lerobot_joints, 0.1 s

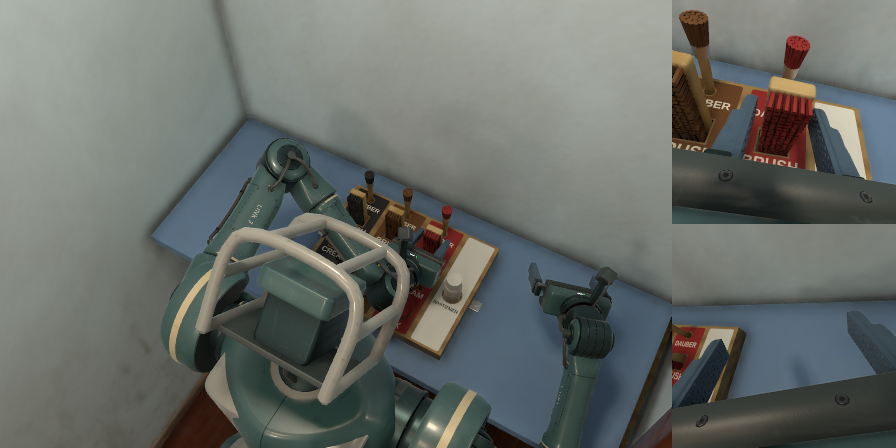R joints 11 28 6 124 -131 77 3, 502 -249 127, 74 40 -55, 35 -92 -19, 110. L joints 93 11 -119 119 19 -95 -59, 472 15 91, 90 0 -43, 0 -100 -1, 48. Torso joints 335. Base. Camera -233 -288 1369, 42 33 -84, 52 -85 -7
{"right_j1.pos": 11.2, "right_j2.pos": 27.8, "right_j3.pos": 6.5, "right_j4.pos": 123.8, "right_j5.pos": -131.4, "right_j6.pos": 77.5, "right_j7.pos": 2.7, "right_grip.pos": 100, "left_j1.pos": 92.6, "left_j2.pos": 11.4, "left_j3.pos": -118.7, "left_j4.pos": 119.1, "left_j5.pos": 19.4, "left_j6.pos": -95.2, "left_j7.pos": -58.7, "left_grip.pos": 44, "t1.pos": 335.3, "forward.pos": 0.0, "left.pos": 0.0, "turn_left.pos": 0.0}

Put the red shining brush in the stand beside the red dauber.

{"right_j1.pos": 11.2, "right_j2.pos": 27.8, "right_j3.pos": 6.5, "right_j4.pos": 123.8, "right_j5.pos": -131.3, "right_j6.pos": 77.4, "right_j7.pos": 2.7, "right_grip.pos": 100, "left_j1.pos": 92.9, "left_j2.pos": 11.1, "left_j3.pos": -117.8, "left_j4.pos": 122.2, "left_j5.pos": 20.3, "left_j6.pos": -98.5, "left_j7.pos": -58.2, "left_grip.pos": 44, "t1.pos": 335.4, "forward.pos": 0.2, "left.pos": -0.1, "turn_left.pos": 0.0}
